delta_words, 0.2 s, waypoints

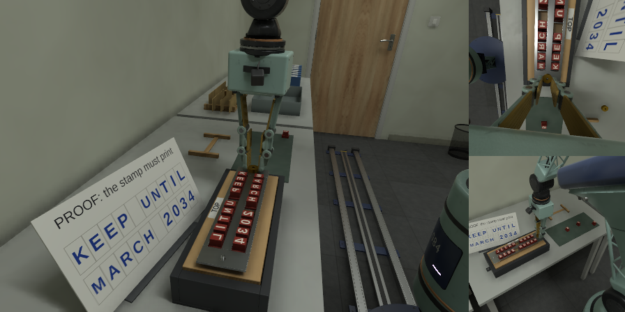R 56 304 619, 0 100 0, -95 0 30, 24. Base. Camera 413, 1 43 90, 100 -3 0

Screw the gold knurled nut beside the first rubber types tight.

R right 2 near 1 cw 20 close 5 B500500500
